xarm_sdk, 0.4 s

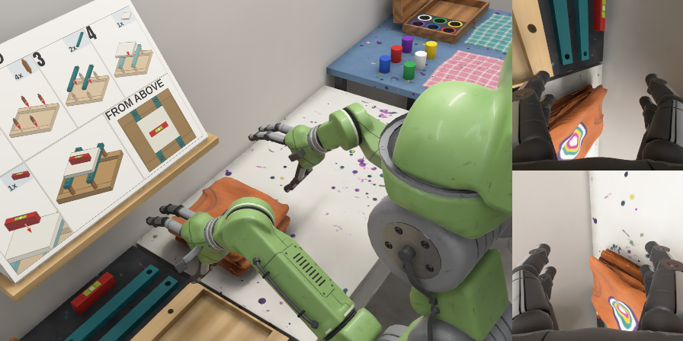R 583 -157 944, 77 0 -64, -64 0 -77, 126, tips 19 -72 147, 18 72 147, -18 72 147, -18 -72 147. L 582 165 944, 77 0 -63, 63 0 77, 126, tips 18 72 146, 18 -73 147, -18 -73 146, -18 73 146. Base. Camera -50 626 1735, 52 -58 -63, -79 -61 -8
right.set_servo_cartesian([582.8, -157.2, 943.7, -129.7, 0.1, -89.9])
right.set_gripper_position(850)
right.move_thumb(18.6, -71.5, 146.8)
right.move_index(18.4, 72.0, 146.9)
right.move_middle(-18.4, 71.9, 147.0)
right.move_ring(-18.4, -72.1, 146.8)
left.set_servo_cartesian([582.0, 164.8, 943.6, 129.2, 0.1, 89.8])
left.set_gripper_position(850)
left.move_thumb(18.2, 72.2, 146.4)
left.move_index(18.4, -72.6, 146.6)
left.move_middle(-18.4, -72.5, 146.3)
left.move_ring(-18.4, 72.6, 146.4)
base.move(0.0, 0.0, 0.0)

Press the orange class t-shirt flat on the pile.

right.set_servo_cartesian([539.1, -163.7, 957.1, -132.5, 0.0, -89.9])
right.move_thumb(18.6, -73.9, 146.9)
right.move_index(18.4, 74.0, 146.3)
right.move_middle(-18.4, 72.9, 147.2)
right.move_ring(-18.4, -73.3, 147.0)
left.set_servo_cartesian([538.4, 170.0, 956.8, 132.5, -0.1, 89.8])
left.move_thumb(18.2, 75.2, 146.4)
left.move_index(18.4, -74.1, 146.4)
left.move_middle(-18.4, -74.1, 146.0)
left.move_ring(-18.4, 74.2, 146.2)
base.move(0.0, -0.2, 0.0)
